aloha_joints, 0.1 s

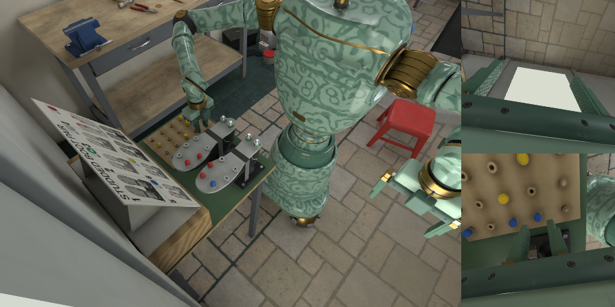R joints 84 54 -89 115 106 -100 0, 441 -240 67, 0 0 -100, -100 -5 0, 28. L joints 151 77 -122 111 153 -129 80, 407 412 307, 0 0 -100, 0 100 0, 110. Torso joints 269. Base. Camera 804 332 830, -38 -43 -82, -73 69 -2
[2.640, 1.343, -2.126, 1.940, 2.668, -2.256, 1.389, 1.00, 1.459, 0.945, -1.558, 2.013, 1.852, -1.738, -0.003, 0.26, 0.269, 0.000, 0.000, 0.000]

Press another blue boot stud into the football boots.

[2.640, 1.343, -2.126, 1.940, 2.667, -2.255, 1.388, 1.00, 1.428, 0.939, -1.560, 2.002, 1.808, -1.710, -0.017, 0.26, 0.269, 0.000, 0.000, 0.000]
